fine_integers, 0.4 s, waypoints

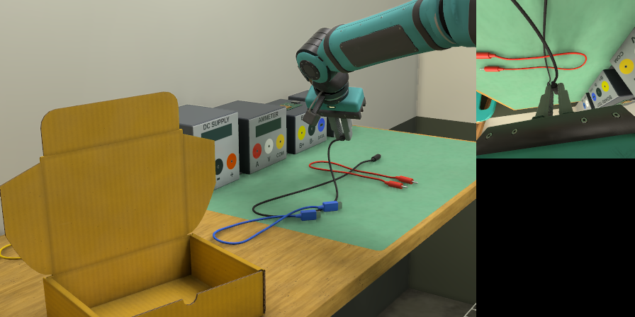R 598 -247 941, 19 -53 -82, 94 34 0, 11. Base. Camera -362 971 1340, 70 -66 -28, -69 -72 -2
59807,-24658,94063,14949,21380,-4691,1075,0,0,0

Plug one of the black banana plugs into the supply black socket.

60925,-16475,94243,7804,24412,-2388,17,2,-13,1
